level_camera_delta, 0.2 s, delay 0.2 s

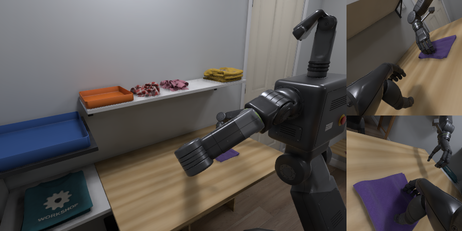R 279 696 1148, -1 100 -1, -49 -2 -87, 69, tips 15 5 125, 21 89 125, 4 89 125, -13 85 122, -27 87 109. L 82 626 950, 2 94 34, -7 35 -94, 60, tips 15 -9 124, 21 -84 125, 4 -85 125, -12 -84 122, -28 -87 109. Base. Camera 1493, -2 35 94, 100 5 0

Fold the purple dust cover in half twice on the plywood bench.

R501503499500500500515t500492499i500505500m499508501r500510500l500508498 L500500500t500500500i500500500m500500500r500500500l500500500 B500500500
